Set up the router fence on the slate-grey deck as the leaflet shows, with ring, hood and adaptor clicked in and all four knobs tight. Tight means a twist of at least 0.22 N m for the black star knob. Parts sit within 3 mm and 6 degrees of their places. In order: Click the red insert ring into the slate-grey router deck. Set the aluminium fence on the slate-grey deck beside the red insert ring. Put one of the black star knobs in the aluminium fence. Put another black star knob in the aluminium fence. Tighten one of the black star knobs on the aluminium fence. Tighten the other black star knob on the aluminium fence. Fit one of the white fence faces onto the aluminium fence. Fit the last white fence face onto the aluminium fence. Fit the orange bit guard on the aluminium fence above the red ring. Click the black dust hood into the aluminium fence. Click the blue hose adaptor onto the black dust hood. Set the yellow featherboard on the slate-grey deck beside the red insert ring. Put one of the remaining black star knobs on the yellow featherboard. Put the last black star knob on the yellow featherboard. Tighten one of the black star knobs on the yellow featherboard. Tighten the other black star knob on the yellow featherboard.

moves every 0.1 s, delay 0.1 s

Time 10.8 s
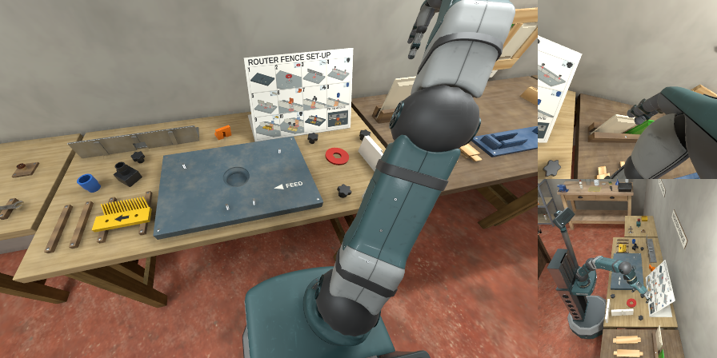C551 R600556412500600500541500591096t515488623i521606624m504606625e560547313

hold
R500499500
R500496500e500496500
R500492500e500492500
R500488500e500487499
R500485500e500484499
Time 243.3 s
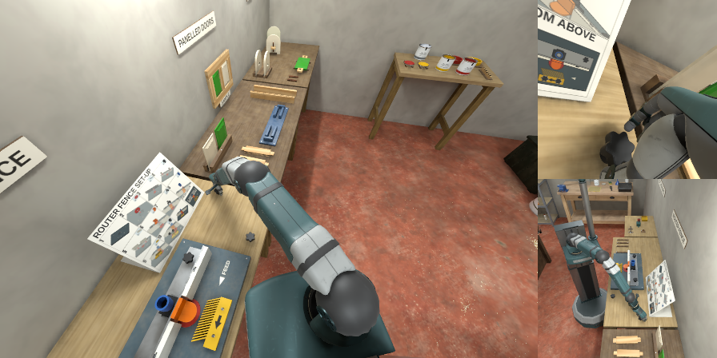C551 R434724411500600499443501582031t515515625i515579626m506543574e491610338

Rt500511500i500487500
Rt500501499i500496499
Rt501505498i501493498m500500498
Rt501510497i501490497m500500497
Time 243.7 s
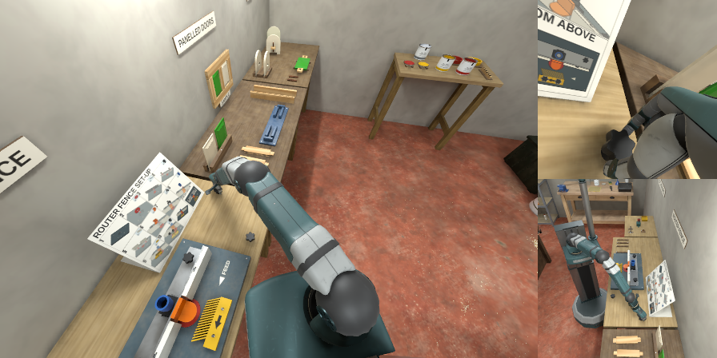C551 R434724411500600499443501582024t515519625i515574626m506543574e491610338

Rm500500497
Rt501512498i501490498m500500497
Rm500500497
R500498500t501511498m500500497
R500491500m500500497
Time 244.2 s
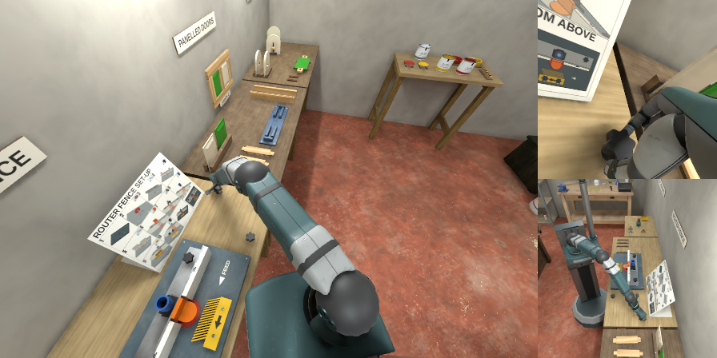C551 R434724411500600499443501582023t515520624i515573625m506543570e491610338

R501482499
R503471495m500500497
R507467487
R514470475m500500497
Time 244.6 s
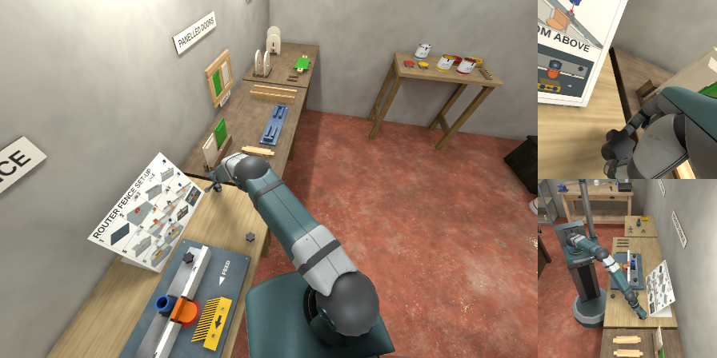C551 R435717410499600499443500582023t515520624i515573625m506543566e492603337

R521478465500499500500
R524484459
R525487457m500501499
R525487457
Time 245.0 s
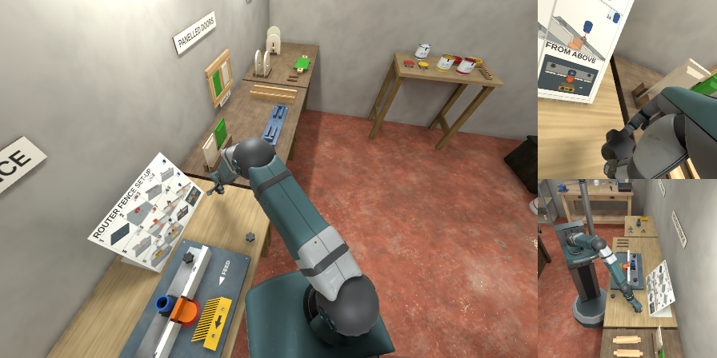C551 R443707397499600500443500582023t515520624i515573625m506544564e494585333

R525487457499499499500
R525488457
R525488458
R524488459
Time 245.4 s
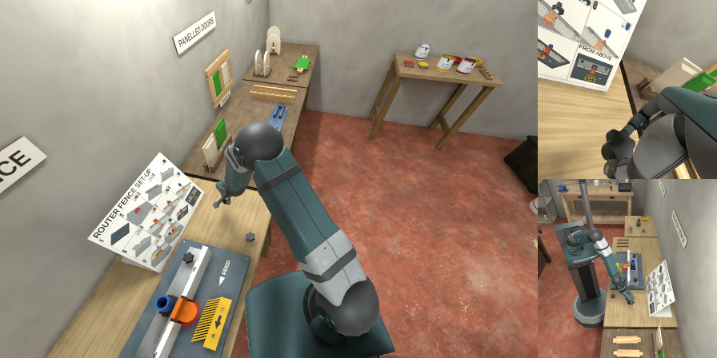C551 R453702380499600499442500581023t515520624i515573625m506544563e498571326

R522489462499499500500
R518491470
R512494479
R506498490
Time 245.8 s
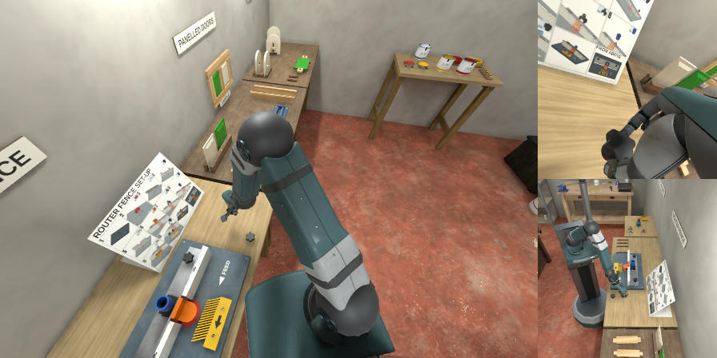C551 R463697365499600499441500581023t515520624i515573625m506544563e501561320

hold
hold
hold
B499500501
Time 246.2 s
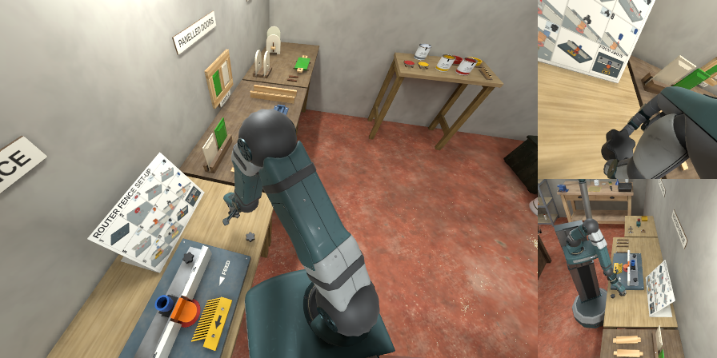C551 R464696362499600499441501581023t515520624i515573625m506544563e502560319

B492500505
B481500513
B468499522
R500498496 B458499530
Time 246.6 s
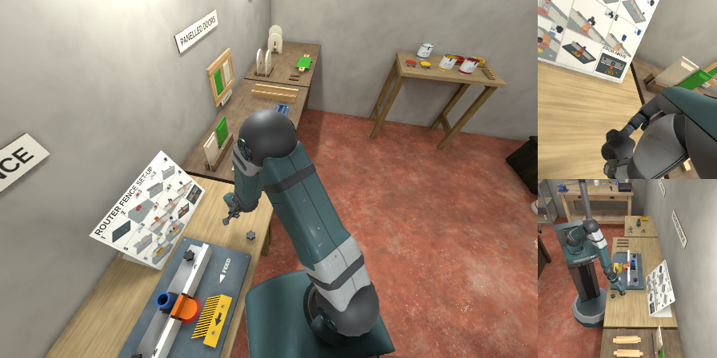C551 R464697361499600498441501581023t515520624i515573625m506544563e502560318

B448498535
R500499499 B441498540
B436497544
B433497545
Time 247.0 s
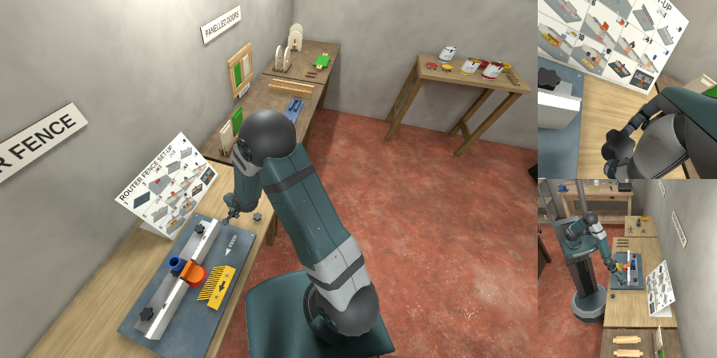C551 R464697361499600498441501581023t515520624i515573625m506544563e502560318

B432497546
B434497544
B438497542
B444498537
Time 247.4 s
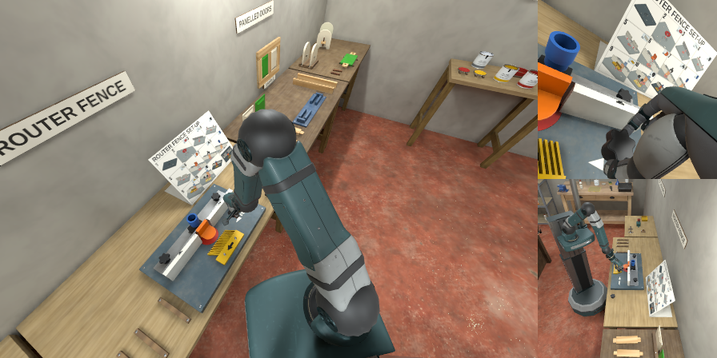C551 R464696362499600499441501581023t515520624i515573625m506544563e502560319

B452498531
B462499526
B473499518
R501501502 B485500509
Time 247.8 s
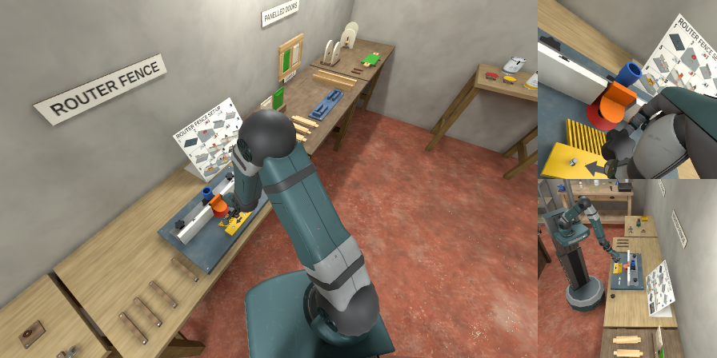C551 R464696362499600499441501581023t515520624i515573625m506544563e501560320

hold
R500501502
hold
hold
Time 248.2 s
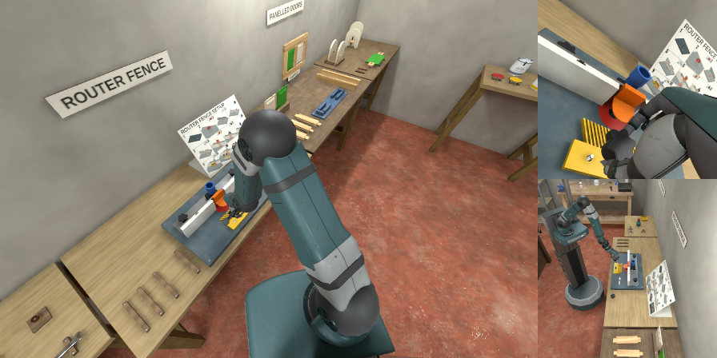C551 R464696362499600499441501581023t515520624i515573625m506544563e502560319

R500499499
hold
hold
R498512502
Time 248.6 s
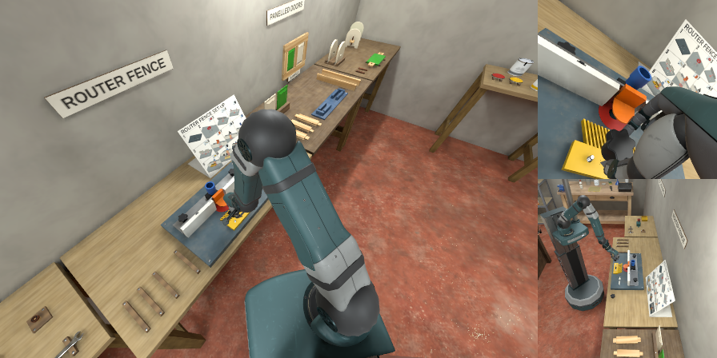C551 R464696362499600499441501581023t515520624i515573625m506544563e502560319

R495523504
R496528504
R498524503
R500515500
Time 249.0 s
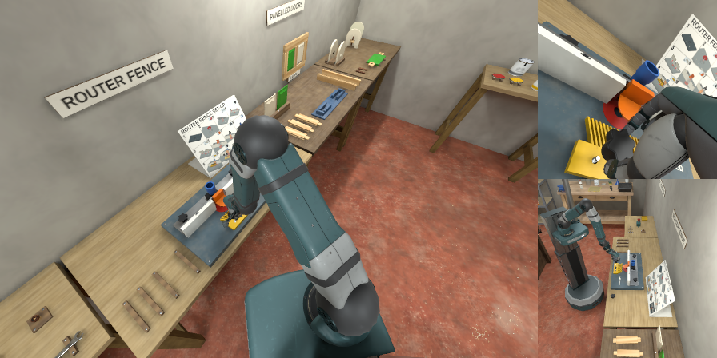C551 R463704363499600498441501581023t515520624i515573625m506544563e499566323

hold
hold
hold
R501502499501500500500
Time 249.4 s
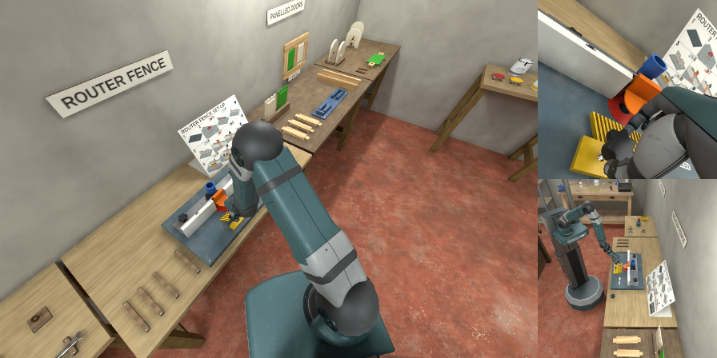C551 R463708363499600498441501581023t515520624i515573625m506544563e497570325

R503504499502500501500
R502506499
R501507499
R500507499
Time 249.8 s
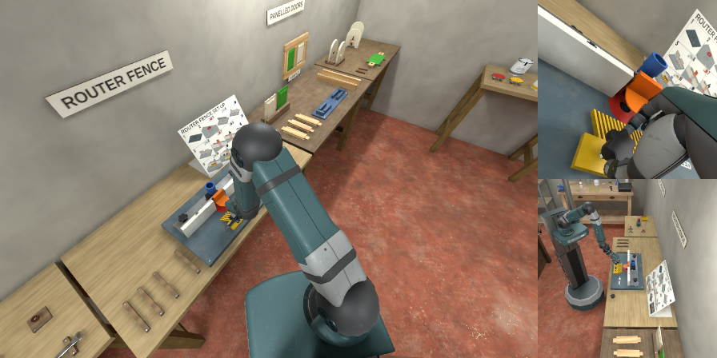C551 R463710363498600500441499581023t515520624i515573625m506544563e496571326

R500506500
hold
hold
R500500500
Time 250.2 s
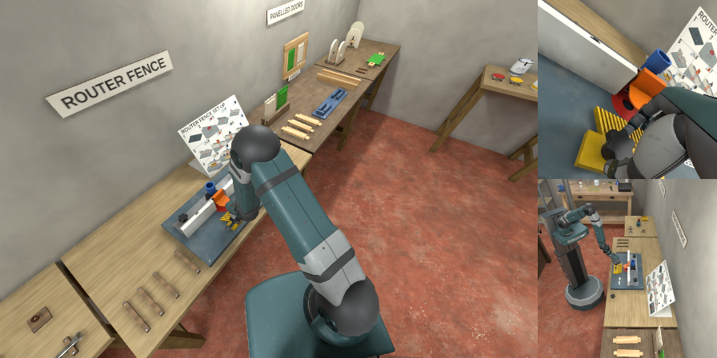C551 R463712363498600500441499581023t515520624i515573625m506544563e496573327

hold
Rt501508499i501492499
Rt500503500i500497500
Rt500499500i500501500
Rt500497500i500503500
Rt500495500i500505500
Rt500493500i500507500m500499505
Ri500505500m500500506
Rt500497500m500501507
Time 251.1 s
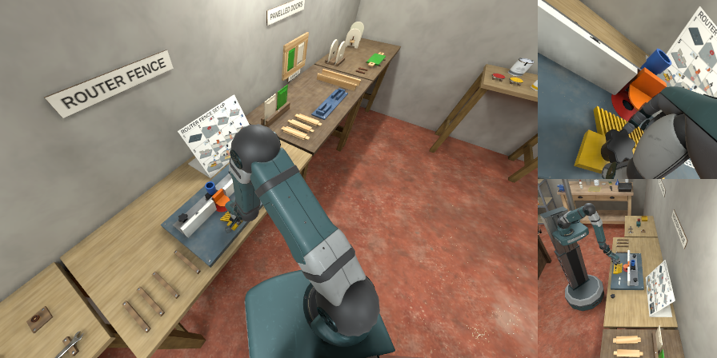C551 R463712363498600500441499581031t515515624i515578626m506544564e496573327

Rm500500506
Rm500499505
hold
hold
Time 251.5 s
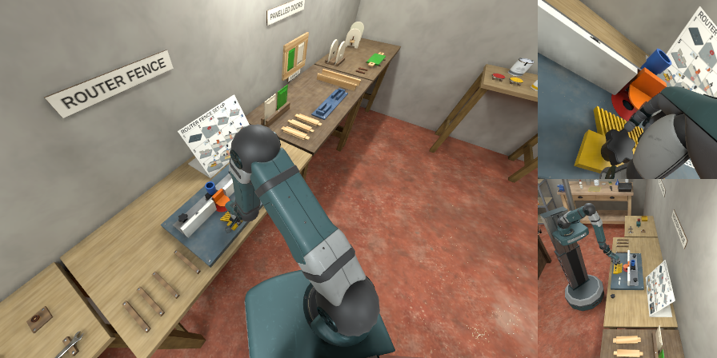C551 R463712363498600500441499581035t515512624i515581625m506544572e496573327

R500486500m500500501
R503474503500501500500t500498500i500502500
R513473516500504500500
R524481531500508500500
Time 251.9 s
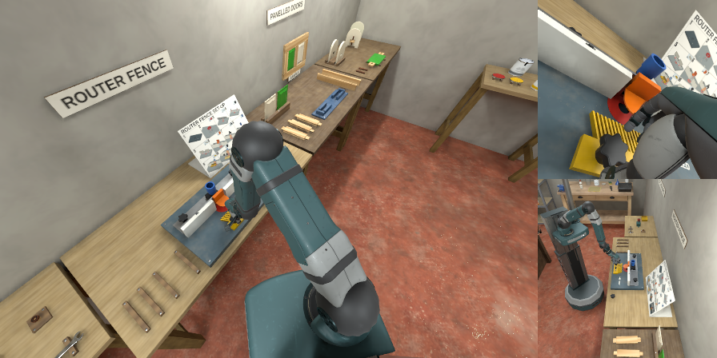C551 R464707363498600500441499581036t515512624i515581625m506543574e498569325

R531492542499511500500
R534501545499511500500
R535504545500511499500
R535505545500511499500
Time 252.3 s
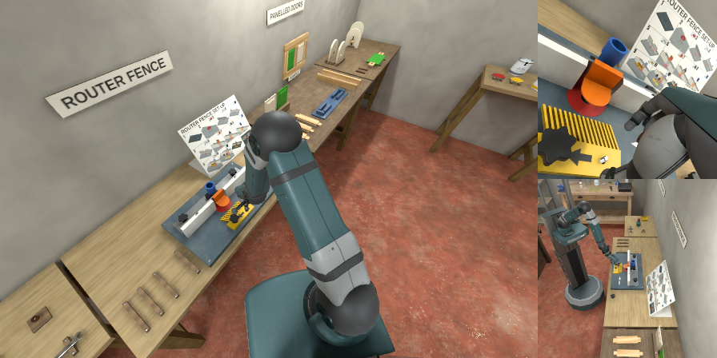C551 R474702378498600500453500588038t515510624i515583625m506543574e506567329

R536505546500510500500
R536505546500510500500
R536504546500509500500
R536505545501509500500
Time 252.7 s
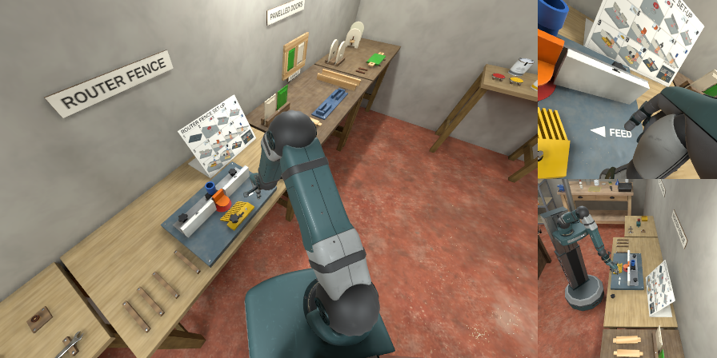C551 R488704397499600499467500594038t515510624i515583625m506543574e515572336

R536505545501508500500
R536505545500508500500
R535504545500508500500
R535505544500507500500
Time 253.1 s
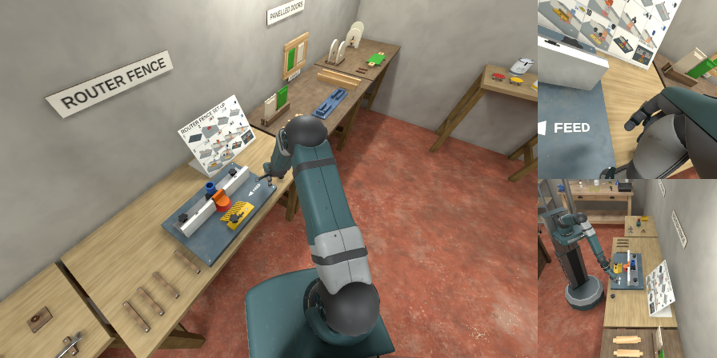C551 R502707416499600499479501598038t515510624i515583625m506543574e523579343

R535506544501507500500
R533509541501506500500
R523515529500504500500
R513518515
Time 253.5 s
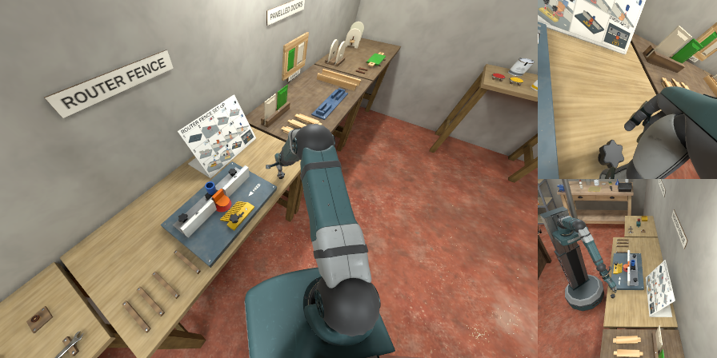C551 R515709434499600499489501599038t515510624i515583625m506543574e530590349

R505513505
R502505501501500500500
hold
hold
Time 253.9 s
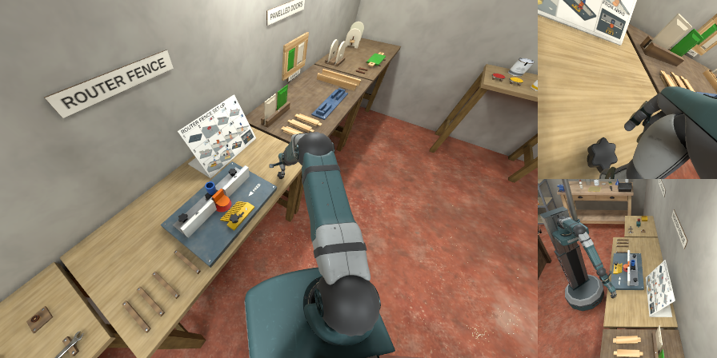C551 R519715438499600499491501600038t515510624i515583625m506543574e532597351

hold
R498509500
R497518500
R498523500
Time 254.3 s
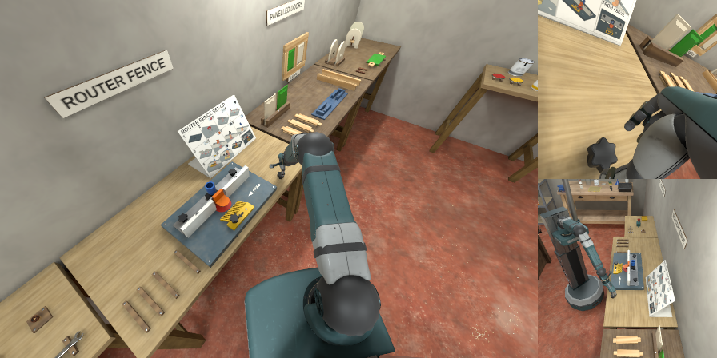C551 R518716438499600499491501600038t515510624i515583625m506543574e532598351

R499520500
R500513499
hold
hold
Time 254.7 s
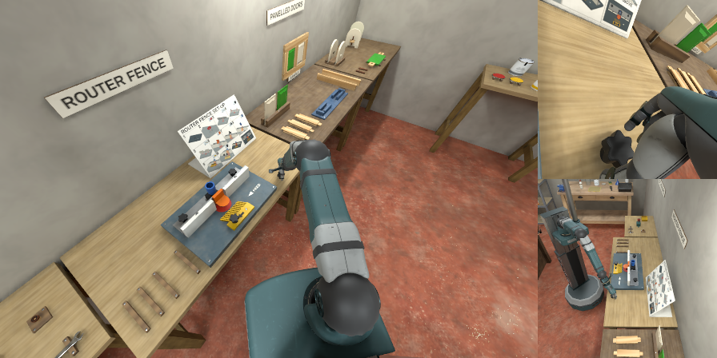C551 R518724438499600499490501600038t515510624i515583625m506543574e531605352

hold
Rt501512500i500488500
hold
Rt500512500i500488500
Rt500510500
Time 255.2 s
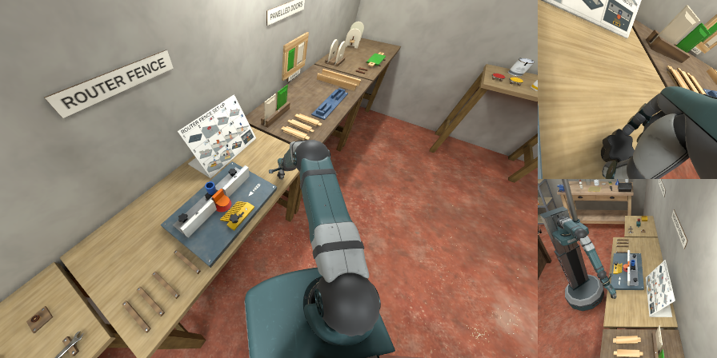C551 R518724438499600499490501600024t516519625i515573626m506543574e531605352

Rt500500499i500497499
Rt500503499i501493498m500500498
Rt500507498i501488497m500500497
Rt501509498i501490498m500500497
Rt501511498i501490498m500500497
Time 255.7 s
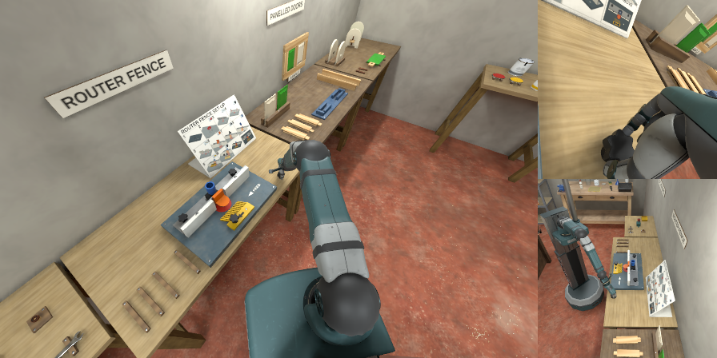C551 R518724438499600499490501600023t515519624i515571625m506543573e531605352

Rm500500497
R500495500m500500497
R500488500m500500497
R497477497500499500500
